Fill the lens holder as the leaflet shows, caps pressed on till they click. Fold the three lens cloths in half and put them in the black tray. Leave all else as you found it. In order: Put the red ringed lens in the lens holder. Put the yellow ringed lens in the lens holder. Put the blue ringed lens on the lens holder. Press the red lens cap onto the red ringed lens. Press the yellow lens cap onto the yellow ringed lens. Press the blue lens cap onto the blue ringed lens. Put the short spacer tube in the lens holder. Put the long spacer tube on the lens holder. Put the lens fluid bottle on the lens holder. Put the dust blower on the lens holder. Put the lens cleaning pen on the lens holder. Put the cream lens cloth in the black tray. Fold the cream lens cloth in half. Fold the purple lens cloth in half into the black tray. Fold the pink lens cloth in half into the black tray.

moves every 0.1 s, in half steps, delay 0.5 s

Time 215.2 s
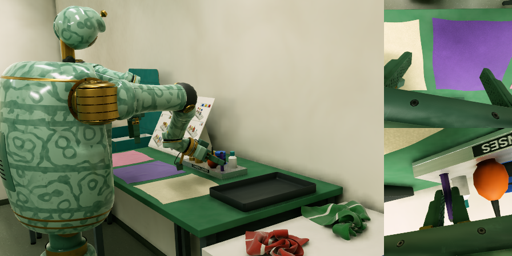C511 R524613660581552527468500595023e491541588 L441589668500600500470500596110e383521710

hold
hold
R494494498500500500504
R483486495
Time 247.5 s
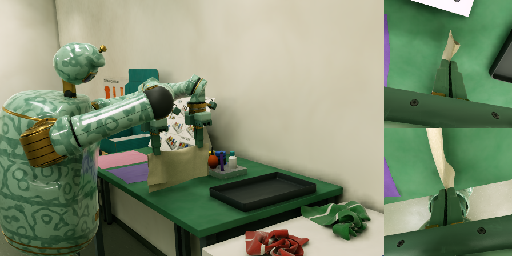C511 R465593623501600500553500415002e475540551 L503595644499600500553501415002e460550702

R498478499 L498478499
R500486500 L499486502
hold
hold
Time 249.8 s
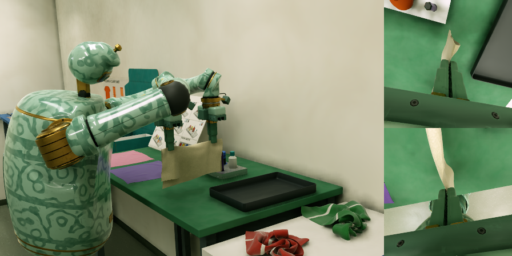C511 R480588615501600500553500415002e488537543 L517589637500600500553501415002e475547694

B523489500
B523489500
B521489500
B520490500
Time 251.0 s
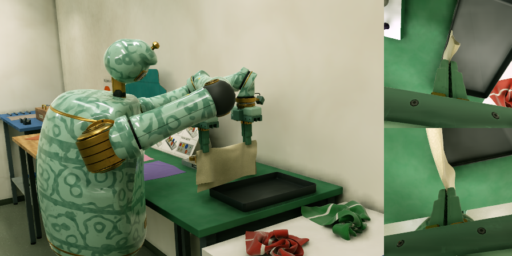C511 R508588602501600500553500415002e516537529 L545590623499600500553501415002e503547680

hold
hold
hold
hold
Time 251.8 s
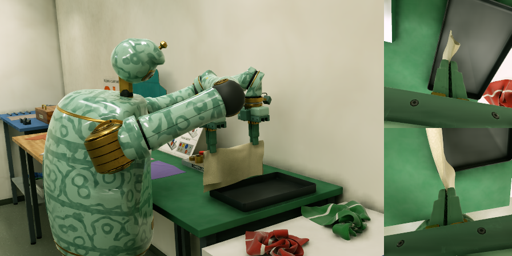C511 R512588600501600500553500415002e521537527 L549590621499600500553501415002e507547678

hold
hold
hold
hold
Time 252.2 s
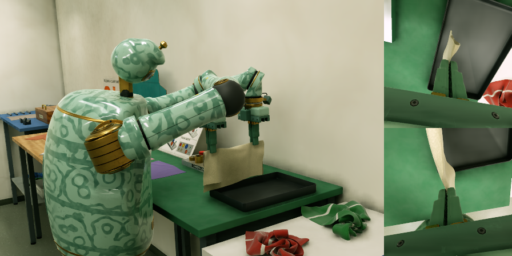C511 R512588599501600500553500415002e521537527 L549590621499600500553501415002e507547678

R504498506 L504498506
R510500513 L510498513
R516500520 L516500520
R522500525 L522502525
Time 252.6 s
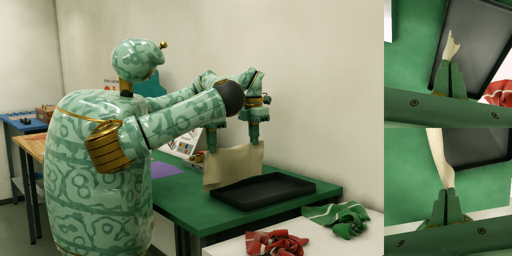C511 R512588599501600500553500415002e521537527 L550590621499600500553501415002e507547678

R525502524 L524502525
R524504521 L523504523
R522506520 L523504518
R520506515 L520504515
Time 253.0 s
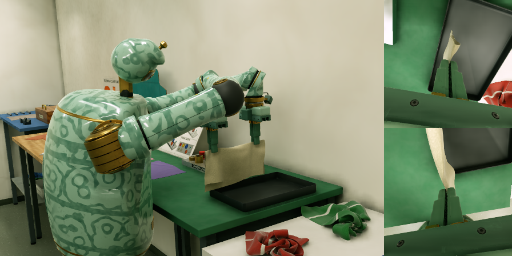C511 R514588602500600500553500415002e520537530 L552590623499600500553501415002e507548679

R516506509 L516506509
R514508504 L514506504
R510510498502500501500 L512508498
R507512494 L509512495
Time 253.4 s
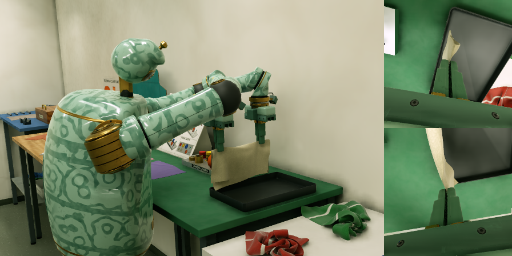C511 R520589607500600500553500415002e519537534 L557591628499600500553501415002e507549679

R507516490502500501500 L507518490503500499500
R507522490504500502500 L505522487504500502500
R505526487503500503500 L506524485
R507526483503500503500 L506526485502500501500
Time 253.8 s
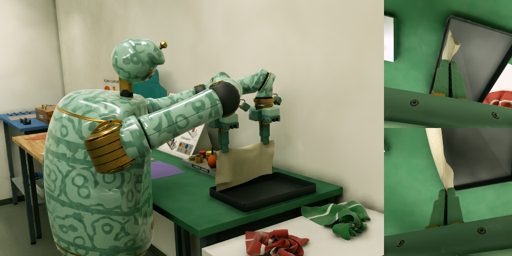C511 R523591608500600500553500415002e519539535 L561592630499600500553501415002e508551678

R506524485 L506524485504500502500
R506520485502500501500 L506520485504500502500
R507520483504500502500 L508518486504500502500
R509520484506500502500 L509520484504500502500
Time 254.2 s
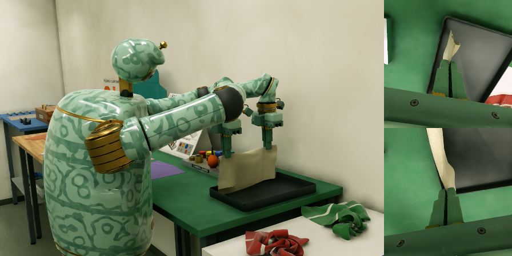C511 R525596606499600502553503415002e521542532 L562597627498600502553503415002e511553675

R509518484 L509518484504500502500
R509518484504500502500 L509518484504500502500
R507518483503500503500 L509518484504500502500
R510518482503500503500 L510518482504500502500
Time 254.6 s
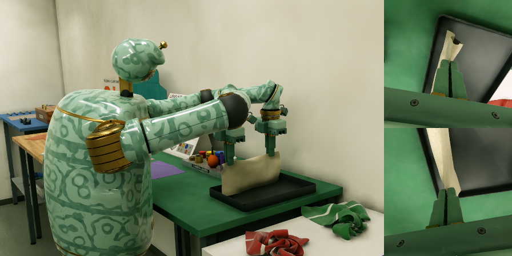C511 R526601602497600505553505415002e523546527 L564602624497600505553506416002e514555672

R510516482504500502500 L510516481504500502500
R510516481504500502500 L510516481504500502500
R510514482504500502500 L510514482504500502500
R510514482504500502500 L509512484504500502500
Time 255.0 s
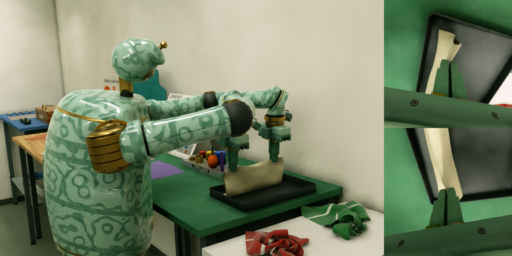C511 R529606599495600507553509416002e525550522 L566607620496600508553509416002e517557667

R506510485504500502500 L507508488
R504506491 L504506491502500501500
R502502496 L501502494
hold
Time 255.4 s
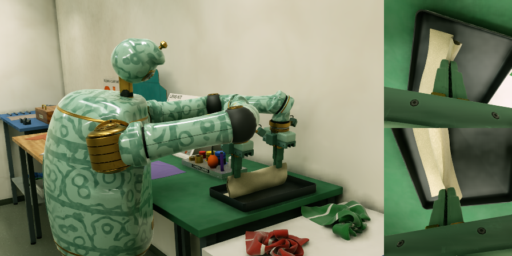C511 R531609595494599510553512416002e526553517 L569611616494599510553512416002e520559661

hold
hold
hold
hold
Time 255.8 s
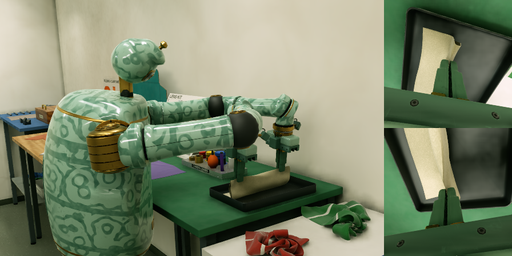C511 R532611593493599512553514416002e527555514 L570612614493599512553514416002e521559658

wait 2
R501498498 L499498497
R502500494502500501500 L502498494502500501500
R504500491 L504500491
R505502489 L504502491502500501500
R504502491501500503500 L503502493
R504502491 L504500491502500501500
R504500491502500501500 L505500489
R504502491 L506502492502500501500
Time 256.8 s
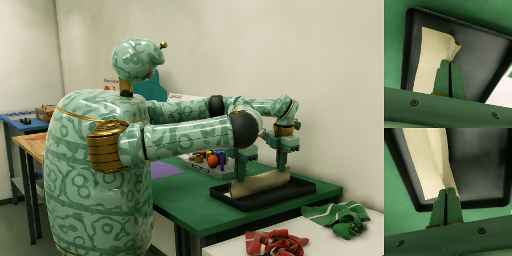C511 R533611592493599513553514416002e527555513 L570612613493599513553515416002e522559656

R504502491502500501500 L506502492
R504502491 L503502493502500501500
R504502491502498501500 L504502491
R504502491502498501500 L504502491502500501500
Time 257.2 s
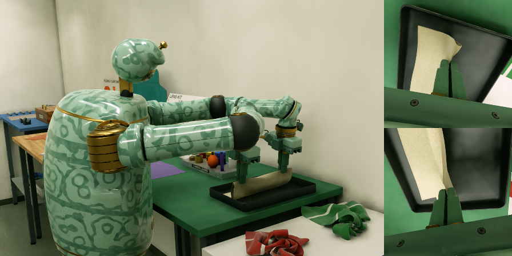C511 R534612590492599513552516416002e527556510 L571613611492599514553516417002e523559653

R503502493502500501500 L504502491
R503502493 L503504493502500501500
R504504491502500501500 L504504491
R504504491 L504502491502500501500
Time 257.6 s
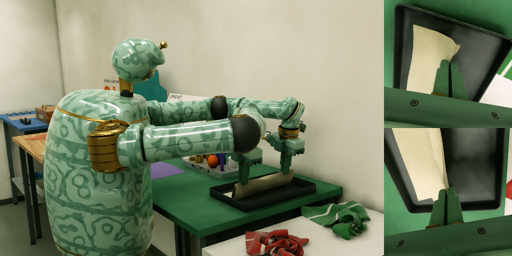C511 R535612588491599515552517417002e527557508 L573613609491598515553517417002e524560650

R504502491501500503500 L504502491
R503502493501500503500 L504504491502500501500
R503504493502500501500 L505504493
R504506491 L505504493502500501500
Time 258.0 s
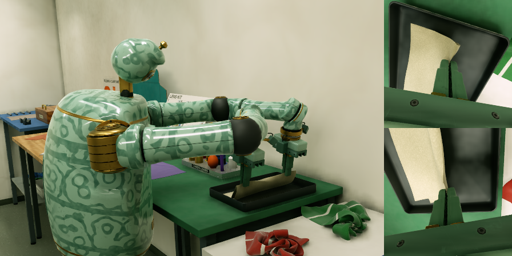C511 R536613586491598516553518417002e527558506 L574614608491598516552519417002e525560647

R504504491502500501500 L504504491
R504504491 L504504491502500501500
R503504493502500501500 L503504493
R503506493 L503504493502500501500
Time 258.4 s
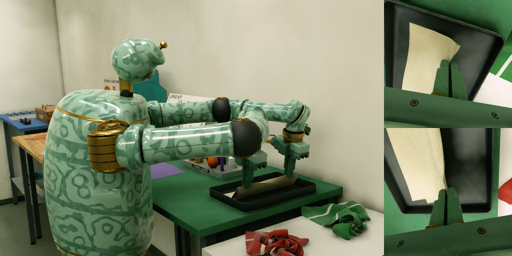C511 R537614584489598517553520417002e527559504 L575615606490598517552520417002e525561643

R503506493502500501500 L503506493
R503506493 L503506493
R503504493 L503506493502500501500
R503506493502500501500 L502506494
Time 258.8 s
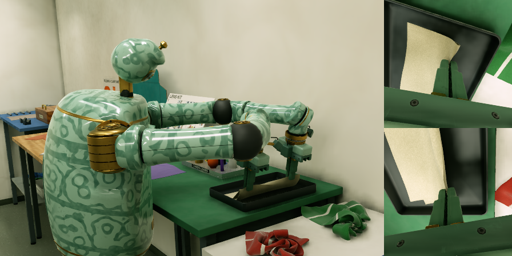C511 R539615582489598518552521418002e527560502 L576616604489598518552521417002e526561640

R503506493 L503506493
R503506493 L503506493502500501500
R502506494 L502506494
R502506494502500501500 L502506494
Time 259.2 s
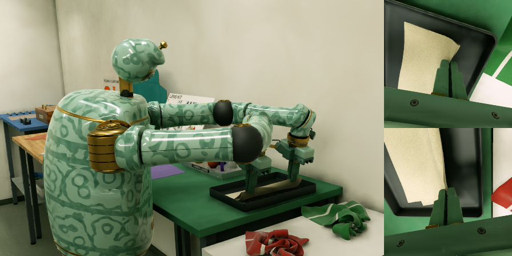C511 R540617581488597519552522418002e527561500 L577618602489597519552522418002e526562636

R503506493 L503506493502500501500
R503508493502500501500 L503506493
R502508494 L502506494
hold
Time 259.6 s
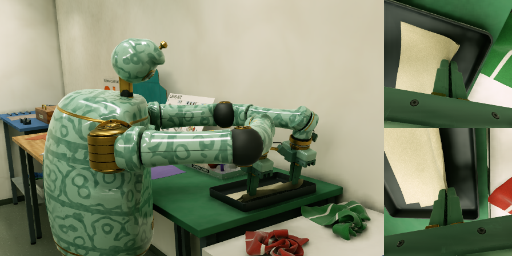C511 R540618579488597520552523418002e527562498 L578620601488597520552524418002e527563633

hold
L498498499
hold
R498500499 L498502499
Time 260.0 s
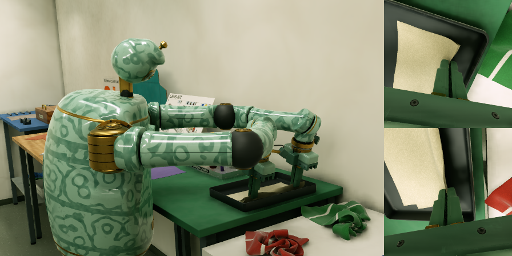C511 R541620578487597521552525418002e526563497 L579621599487597521552525418002e527564630

R498504499 L498506499
R497508501 L497508501
R499508502500500500516 L499508502500500500516
R498506504 L498504504
R497502503 L497500503
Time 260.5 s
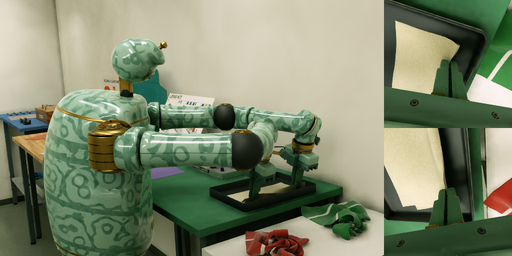C511 R541621578487597521552525418002e526564497 L579622599487597521552525418002e527565630

R497498503 L497498503
R497498503 L497498503
hold
hold
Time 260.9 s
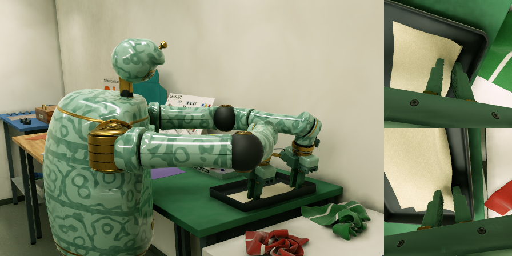C511 R541622578487597521552525418018e526565497 L579624599487597521552525418018e527566630

hold
R497492501 L498490499
R499482502 L498480499
R500472500 L498470499
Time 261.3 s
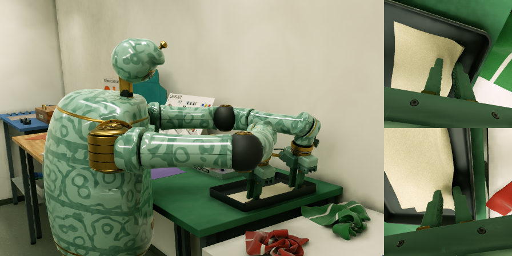C511 R541623578487597521552525418018e526565497 L578624600487597521552525418018e527566631

R498468499 L497462501500500500503
R497468501498500499500 L495458502496500498500
R494468504494500498500 L490460504493500497500
R486472512492500494500 L481460509492502494500
R481476520490500493500 L471464512492500494504
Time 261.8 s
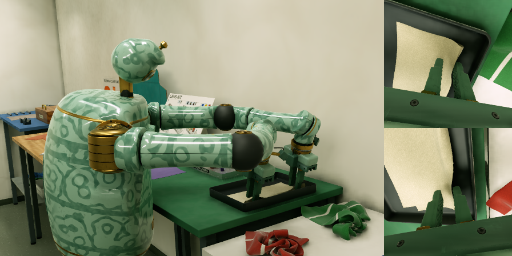C511 R541620579487597521552525418018e527563497 L578621600487597521552525418018e527564631

R475480522488500493500 L466466514492500494500
R475482524488500493500 L465466516491500496500
R476486527490500493500 L467466516491500496500
R476488527492500494500 L469468517491500496503
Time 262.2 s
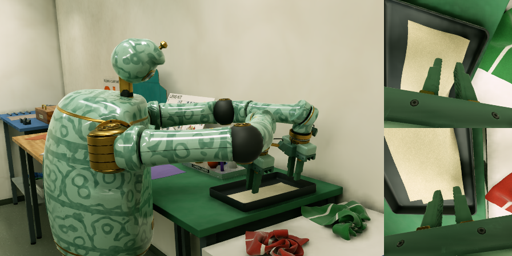C511 R540613579489598519552522418018e527557500 L577612601489598518552521417021e526559639

R476490525493500495500 L469468517491500496500
R476492525493500495500 L471468516491500496500
R478492526493500495500 L473472517492500494500
R478494526493500497500 L473474517492500494500
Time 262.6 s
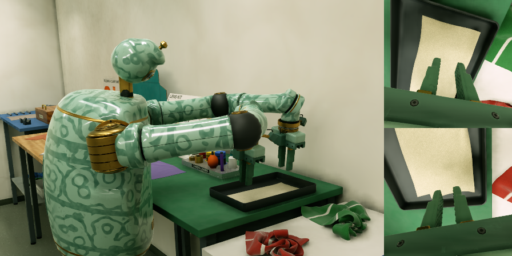C511 R535609584494599510553512416018e527552508 L570605604493599511553513416025e523555652

R482496521494500498500 L479478515
R487498514497500497500 L485486509496500498503
L492494503
R497498501498500499500
